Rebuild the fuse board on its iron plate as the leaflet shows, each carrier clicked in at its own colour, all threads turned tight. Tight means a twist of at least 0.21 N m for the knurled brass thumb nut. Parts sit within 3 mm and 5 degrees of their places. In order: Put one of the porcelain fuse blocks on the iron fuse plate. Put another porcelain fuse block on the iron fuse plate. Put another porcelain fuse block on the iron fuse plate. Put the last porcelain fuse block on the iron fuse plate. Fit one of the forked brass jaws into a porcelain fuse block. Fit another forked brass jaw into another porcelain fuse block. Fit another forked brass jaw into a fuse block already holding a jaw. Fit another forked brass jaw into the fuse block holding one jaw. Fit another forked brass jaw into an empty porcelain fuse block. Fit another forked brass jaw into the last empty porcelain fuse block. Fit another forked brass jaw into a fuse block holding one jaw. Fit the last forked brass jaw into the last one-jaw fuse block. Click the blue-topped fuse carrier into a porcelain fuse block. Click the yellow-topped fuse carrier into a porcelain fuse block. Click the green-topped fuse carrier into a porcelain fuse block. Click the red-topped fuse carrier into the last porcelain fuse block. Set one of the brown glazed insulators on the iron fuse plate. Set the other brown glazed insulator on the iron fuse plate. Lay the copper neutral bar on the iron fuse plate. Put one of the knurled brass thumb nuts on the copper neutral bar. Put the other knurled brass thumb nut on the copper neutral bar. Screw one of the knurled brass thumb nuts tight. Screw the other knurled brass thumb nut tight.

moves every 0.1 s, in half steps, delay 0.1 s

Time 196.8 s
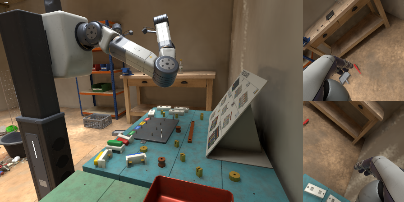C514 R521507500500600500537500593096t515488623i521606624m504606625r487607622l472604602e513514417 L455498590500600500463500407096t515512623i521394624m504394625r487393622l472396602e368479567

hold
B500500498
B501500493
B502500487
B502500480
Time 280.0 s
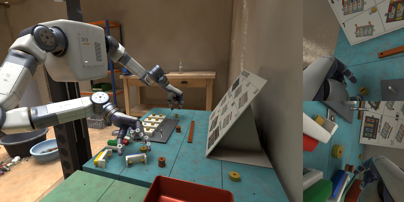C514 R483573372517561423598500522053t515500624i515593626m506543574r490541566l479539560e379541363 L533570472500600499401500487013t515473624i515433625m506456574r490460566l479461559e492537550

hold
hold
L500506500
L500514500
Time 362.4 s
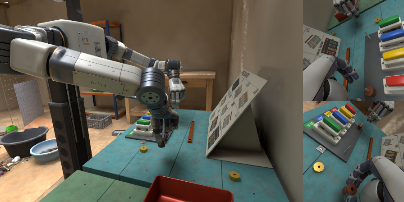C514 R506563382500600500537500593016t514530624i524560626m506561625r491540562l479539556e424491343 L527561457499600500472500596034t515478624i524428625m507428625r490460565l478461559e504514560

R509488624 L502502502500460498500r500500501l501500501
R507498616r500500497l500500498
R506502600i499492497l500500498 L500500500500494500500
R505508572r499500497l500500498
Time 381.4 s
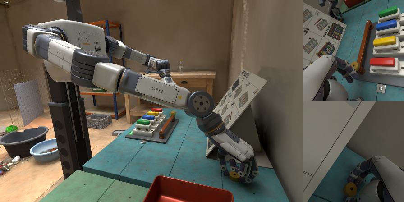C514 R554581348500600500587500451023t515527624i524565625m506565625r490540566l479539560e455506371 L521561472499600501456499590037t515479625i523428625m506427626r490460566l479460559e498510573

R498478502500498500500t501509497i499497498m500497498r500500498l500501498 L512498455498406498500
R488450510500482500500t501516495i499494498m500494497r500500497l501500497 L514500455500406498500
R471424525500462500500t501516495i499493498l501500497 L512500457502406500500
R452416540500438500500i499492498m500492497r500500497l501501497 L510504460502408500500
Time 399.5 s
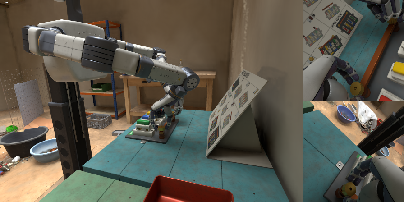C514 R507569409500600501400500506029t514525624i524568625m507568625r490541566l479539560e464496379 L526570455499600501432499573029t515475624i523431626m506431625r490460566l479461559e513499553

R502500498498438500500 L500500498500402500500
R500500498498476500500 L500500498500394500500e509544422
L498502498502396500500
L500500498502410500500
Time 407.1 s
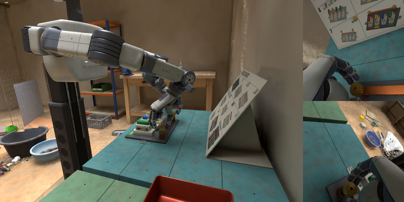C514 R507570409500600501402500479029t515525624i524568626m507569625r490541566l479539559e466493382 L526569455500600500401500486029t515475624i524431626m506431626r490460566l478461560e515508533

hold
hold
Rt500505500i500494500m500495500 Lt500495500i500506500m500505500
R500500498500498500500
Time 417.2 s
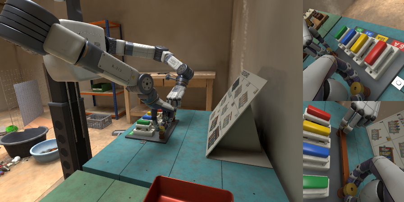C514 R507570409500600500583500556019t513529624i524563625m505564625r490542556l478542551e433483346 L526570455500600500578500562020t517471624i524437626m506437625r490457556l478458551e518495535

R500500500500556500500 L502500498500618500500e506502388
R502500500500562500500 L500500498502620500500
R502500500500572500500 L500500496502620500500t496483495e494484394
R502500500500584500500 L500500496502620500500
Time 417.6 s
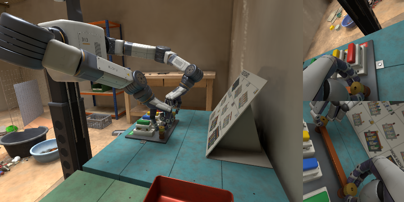C514 R507570409500600500598500519019t513529624i524563625m505564625r490542556l478542551e431494346 L526570455500600499599499485020t517471624i524437626m506436625r490457556l478458551e518495514

R502500500500596500500e537550535 L500500498502610500500e491480426
R500500500498606500500 L498500498502600500500
R500500500498608502500e562546558 L498502496502570498500
R500500500498602502500t506519495e564532560 L498500496502534498500
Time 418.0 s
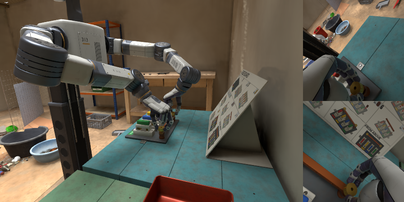C514 R507570409500600501588500453019t513529624i524563625m505564625r490542556l478542551e440504355 L526570455499600499563500422020t516471624i524437626m506436625r490457556l478458551e517491504

R500500500498570502500
R500500500498532502500
hold
hold
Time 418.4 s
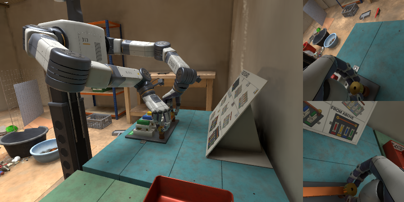C514 R507570409500600500562500422019t513529624i524563625m505564625r490542556l478542551e445506360 L526570455500600499556500417020t515470624i524436626m506435626r490457556l478458551e517491503

Rt503512497i499493498m500495498 Lt498490497i499506498m500507497
R500500500500494502500t501503500i500498500m500499500 L498500498500492500500t500498500i500501500m500502500
R500500500500464502500t500498500i500502500m500502500e483480477 L498500498500462500500t500502500i500498500m500499500
R500500500500430500500t500497500i500504500m500504500 L498502498500428500500t500504500i500497500m500497500e505512524
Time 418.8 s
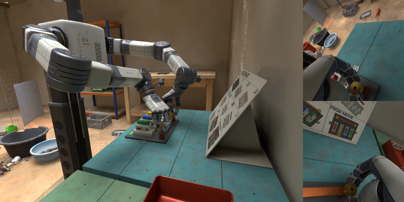C514 R508570409500600500569500428022t513527625i524564626m505565625r490542556l478542551e444505359 L526570455500600499564499423022t516472624i525435626m506434626r490457556l478458551e517492504

R498502498500404500500t500496500i500504500m500504500 L498502500502402500500t500504500i499497500m500496500
R498502498500396502500i500503500e442456446 L500500500502390500500m500497500
R498500498500400500500i500502500m500501500r500499501l500499501 L500500502500386500500t500501500
R500498498500408500500t501500500r500499504l500498504 L500500504498384500500i500498500r500501502l500501501e508504600
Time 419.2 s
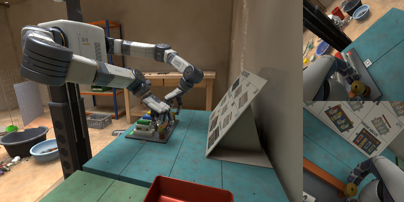C514 R507570409499600500598500481029t513524625i524568626m505569625r490542556l478542551e434496349 L526570454501600500597500477029t516475624i524432626m506430626r490457556l478458551e519495515

R498500498500418500500m501500500l500499503 L500500504498382500500r500502503l500501503
R500500498502426500500r500499507l501498503e498444490 L500500504500384500500i500500499m500501499r500502507l500501503e496494610
R500502498502432502500t501501500r500499505l501499504 L500500504498386502500r500500504l501501506
R502500498502436500500r500499505 L500498502498390500500r500501503e488484595
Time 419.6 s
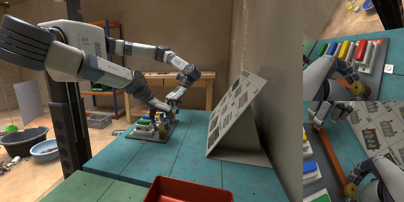C514 R507570409500600500593500537029t514524625i524569626m506569625r490541563l478539555e433485346 L526570455501600501583499556029t516475624i524431625m506431625r490459561l478460554e518494537

R502500498500446500500r500500502l500501503 L498500502498410500500r500500502l501501504
R504498496500456500500l500500502e518472511 L498498502498432500500l500500502e494490538
R502500496500456500500e494528496 L498500500498444500500r500500502l500500501e495468532
R500502498500448500500e478570489 L500500500500448498500r500500502l500500501
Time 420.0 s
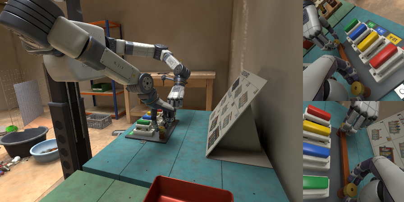C514 R508570409500600499573501568029t515525625i524569626m506569625r490540566l479539559e436480348 L526570455500600501537499593029t516475624i524431625m506431625r490459564l479461559e516489548

R498500498500440500500 L498500500500448498500
R500500500502430500500 L498500500500450500500r500501501
R500500502502418500500e511534514 L498500502498454502500r500501501e500470500
R500500502500404500500 L498500500500454502500
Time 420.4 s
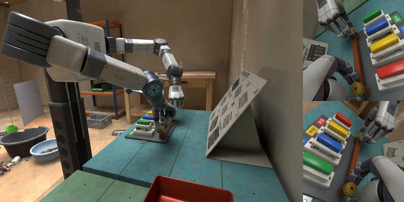C514 R507570409500600500536500593029t515525625i524569626m506569625r490540566l479539560e436492349 L526570455500600501502499600029t515475624i524431625m506431625r490460566l479461560e517480549

R502500502500394500500 L498500500500454500500
R502500502500388500500 L500498498500452500500
R500500500500384500500e581506579 L502500500500450500500e489562528
R502500500498380500500 L502500500500444500500
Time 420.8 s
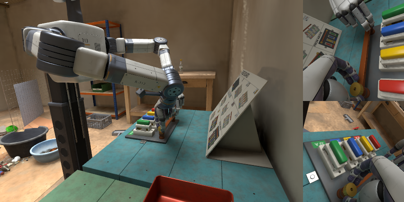C514 R507570409501600501463499593029t515525625i524569626m506569625r490540566l479539560e450497362 L525570455499600501469499595029t515475624i524431625m506431625r490460566l479461560e516486552

R502500500496382500500e575484587 L502500502500436498500
R500502500496382500500 L502500500500426498500
R502498498498384500500e551478572 L502498498500414498500e503546468
R500500498498392500500 L500500498500402500500
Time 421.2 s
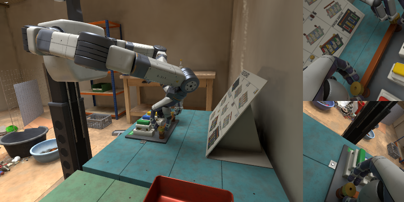C514 R507570409500600502403500525029t515525625i524569626m506569625r490540566l479539560e463494378 L526570455500600501423499564029t515475624i524431625m506431625r490460566l479461560e514497550

R502500496496404498500 L498500498500392500500e509546424
R502502498496438498500 L498502498502394500500
R502500498498472500500 L498500498502404500500e507528412
L498502498502440500500
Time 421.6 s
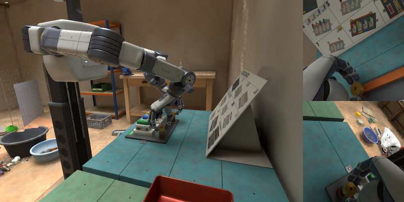C514 R507570409500600501402500479029t515525625i524569626m506569625r490540566l479539560e466492382 L526570455499600499400499504029t515475624i524431625m506431625r490460566l479461560e516505535

hold
L500502502502496500500
hold
hold
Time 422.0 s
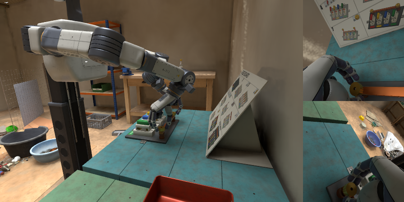C514 R507570409500600501402500478029t515525625i524569626m506569625r490540566l479539560e466492383 L526570455500600500401500486029t515475624i524431625m506431625r490460566l479461560e516506532

Rt500506500i500494500m500495500 Lt500495500i500504500m500504500
L500500498500498500500
Rt500506500i499493500m500495500 Lt500495500i500504500m500504500
R500500500500506500500t500501499i499498499 L500500500500506500500t500501500i500504500m500499500
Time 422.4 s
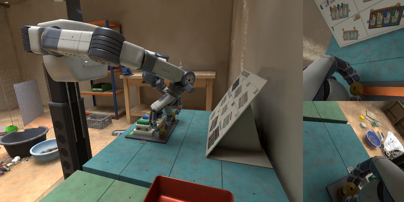C514 R507570409500600501402500478022t515528625i524565626m506565625r490540566l479539560e466492383 L526570455500600500401500485023t515473625i524435625m506434625r490460566l479461560e516506532

R500500500500538500500t500509497i499494498m500497498l500500499e494504490 L500500500500538500500i500504500
R500500500500572500500t501516495i499491497m500494497r500500497l501500498 L500500500500574500500t500496499i500501500m500502500
R500500500500598500500t502522494i498489497m499492497l501501497e476514461 L500500502500598500500t501488497i499503498m500506498r500500498l500500498e497458578
R500500500500610500500t503520494r500500497 L498500502500604500500t501481495i499506498m500509497r500500497l501500497
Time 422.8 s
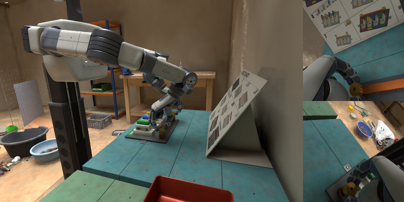C514 R507570409500600500401500512020t514529624i524564626m506564625r490540564l479539558e464494378 L526570455500600500402500519022t516473624i524437625m506434625r490460566l479461560e516501541

R500498500500616500500r500500497l501500497e451510430 L500498502500600500500t500480494i499507498m500508497r500500497e493450568
R500500500500616500500m500492497r500500497l500500498 L502498502500592500500r500500497l501499497
R500500502500616500500r500500497l500500498e427500417 L502500502498584500500m499508497r500500497
R500500500502616500500r500500497l500500498 L502500502498576500500t498482494r500500497l500500498
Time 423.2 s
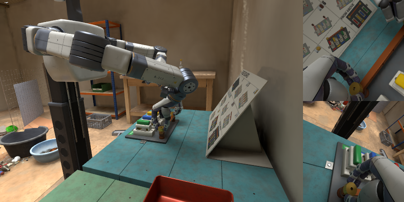C514 R507570409500600499441501581019t514529624i524564626m506564625r490540561l479539555e452495363 L525570455500600502436499577019t517471624i524438625m507435625r490460562l479460556e515491552

R500500500502614500500e421486425 L502498502498568500500r500500497l500500498e510438494
R500500500500608498500r500501498l500501498 L504498500498564500500
R500498502500588498500 L504498500500554500500t498483495m500509497r500499497l500499498
R500498502502568498500e471490477 L506498500500544500500e507464474
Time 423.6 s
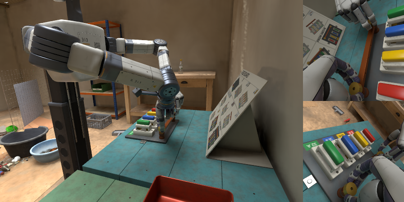C514 R507570408500600499516501599019t514529624i524564626m506564625r490541558l479540552e438492351 L525570455500600501479499598019t517470624i524438625m505435625r490460559l479460553e517478548

R500500502502556500500t504520494r499501499l500501499e477470481 L508500498500542500500e498512498
R500500502500552500500 L506500498498548500500r499499499l500499498e495556514
R502500502500550500500 L506498500498554500500
R502500500500548500500r500501499l500501499 L506498500498564500500t496481494m500507497r500499499
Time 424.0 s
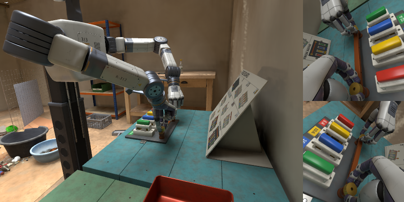C514 R507570409500600500557500582019t514529625i524563626m506563625r490542557l478541551e435485348 L525570455500600501516499599019t518471624i524438625m506436625r490459557l478458551e516485549

R500500500500546500500e506460500 L506500498500576500500
R500500502500544500500 L506500496500590500500t496482494r500498499
R500500502500544500500e484518491 L506500496500602500500e513532421
R500500502500546500500 L504500496500610502500
